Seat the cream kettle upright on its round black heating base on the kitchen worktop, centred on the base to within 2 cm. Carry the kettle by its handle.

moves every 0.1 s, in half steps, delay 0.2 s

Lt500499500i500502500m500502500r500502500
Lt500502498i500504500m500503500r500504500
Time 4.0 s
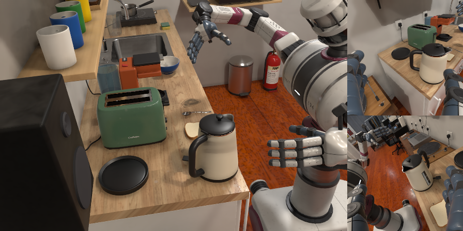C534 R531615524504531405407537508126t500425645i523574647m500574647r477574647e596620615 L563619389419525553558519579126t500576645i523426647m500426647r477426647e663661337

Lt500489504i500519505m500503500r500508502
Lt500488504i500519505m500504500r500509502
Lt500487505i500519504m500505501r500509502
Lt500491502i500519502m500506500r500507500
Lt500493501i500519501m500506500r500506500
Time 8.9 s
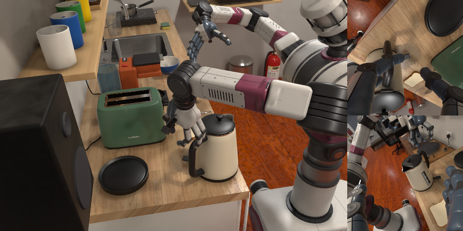C534 R531615524504531405407537509126t500425645i523574647m500574647r477574647e596620615 L501644431492596527422477558071t500534645i523490647m500446646r477454647e574587374

hold
L500504500
L501528502
L502554504
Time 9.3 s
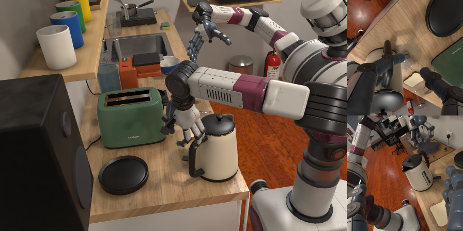C534 R531615524504531405407537509126t500425645i523574647m500574647r477574647e596620615 L500644431492596527422478558071t500534645i523490647m500446646r477454647e573588375

L505574504
L508584507
L510582510
L512572510
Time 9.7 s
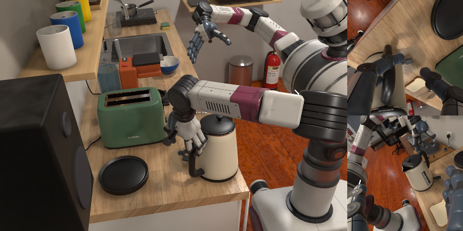C534 R531615524504531405407537509126t500425645i523574647m500574647r477574647e596620615 L501657432492596527422478558071t500534645i523490647m500446646r477454647e572591373

L512554510
L512538510
L510524510
L509514509
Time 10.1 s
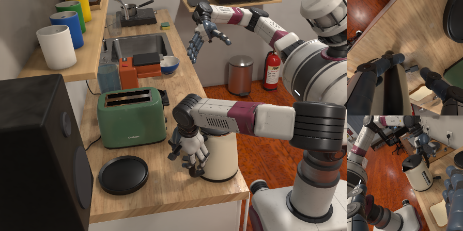C534 R531615524504531405407537509126t500425645i523574647m500574647r477574647e596620615 L504671434492596527422478558071t500534645i523490647m500446646r477454647e570596372

L505506504
hold
hold
Lt500491500i500498500m500510500r500509499
Lt500482500m500518500r500515500
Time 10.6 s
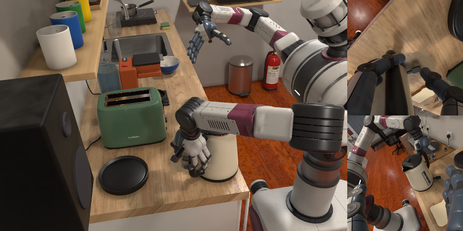C534 R531615524504531405407537509126t500425645i523574647m500574647r477574647e596620615 L505673435492596527422478558071t500534645i523491646m500446646r477454647e569597372

Lt500474494i500497501m500517500r500518498
Lt500474492i500497502m500514500r500518497
Lt500475490i500497502m500513500r500517496
Lt500479491i500496502m500513500r500517495
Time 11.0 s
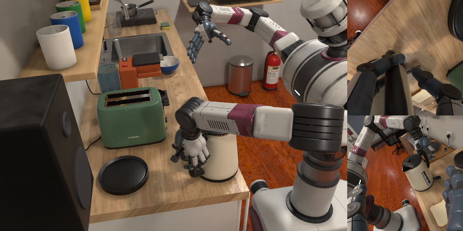C534 R531615524504531405407537509126t500425645i523574647m500574647r477574647e596620615 L505673435492596527422478558037t500516643i523491646m500461647r477469646e569597372

Lt500485494i500496502r500516494
L501500502t500482491r500516493
Lt500482491r500515492
Lt500482491i500500499r500514491
